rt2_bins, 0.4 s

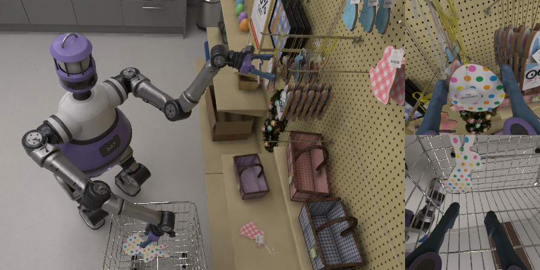R 556 -161 704, -30 -39 -87, 44 -87 23, 50. L 626 498 1409, 78 61 -14, 61 -79 0, 100. Camera 1007 -469 2306, -33 48 -81, 76 65 8

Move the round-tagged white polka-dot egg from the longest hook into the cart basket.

0 128 128 128 128 128 128 127 128 128 126 128 128 128 0
